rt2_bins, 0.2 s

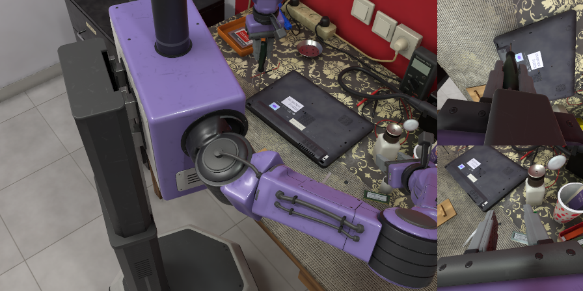R 511 -169 177, 20 79 -58, 97 -24 0, 42. L 368 277 194, 0 0 -100, 99 -15 0, 23. Base. Camera -107 -685 1096, 21 59 -78, 94 -34 -1

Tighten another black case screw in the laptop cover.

0 128 128 128 128 128 128 142 138 132 128 128 128 212 255 128 128 128
